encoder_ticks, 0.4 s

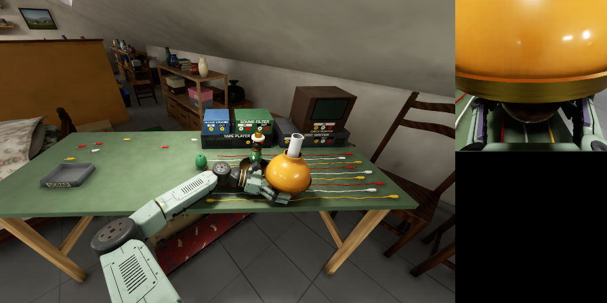R joints -51 74 94 101 26 53 85, 672 -244 829, -22 -97 -14, -98 22 0, 93. Torso joints 562. Base. Camera 244 -5 1308, 81 -5 -58, -6 -100 0
1463,2889,3116,3196,2344,2650,3015,93,562,0,0,2048

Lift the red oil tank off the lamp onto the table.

1463,2884,3121,3194,2346,2650,3018,83,562,0,0,2048
